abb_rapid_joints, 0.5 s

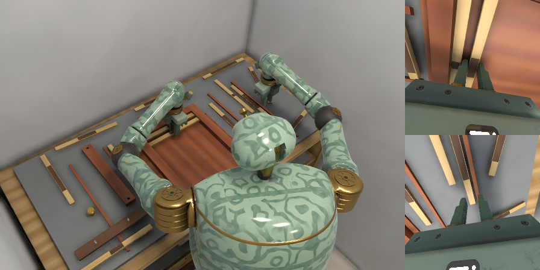R joints 97 22 -65 65 117 -138 60, 658 -202 95, 7 -12 -99, 49 -86 14, 24. L joints 82 30 -57 86 122 -140 41, 586 191 36, -1 0 -100, -87 -49 1, 21. Torso joints 201. Base. Camera -378 281 1137, 64 -14 -76, -15 -99 5
T_ROB_R: MoveAbsJ [96.7,21.7,-65.0,65.4,117.2,-137.5,59.6], vmax, fine, tool0;
T_ROB_R: g_MoveTo 24.3;
T_ROB_L: MoveAbsJ [82.2,29.8,-57.1,86.2,122.0,-139.7,40.5], vmax, fine, tool0;
T_ROB_L: g_MoveTo 21.1;
Set_torso [200.8];
Set_base [0.0,0.0,0.0];

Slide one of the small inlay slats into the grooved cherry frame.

T_ROB_R: MoveAbsJ [96.6,21.6,-65.0,65.2,117.0,-137.5,59.6], vmax, fine, tool0;
T_ROB_L: MoveAbsJ [90.8,34.5,-60.9,85.3,131.0,-140.7,39.7], vmax, fine, tool0;
T_ROB_L: g_MoveTo 30.1;
Set_base [0.0,0.1,0.0];
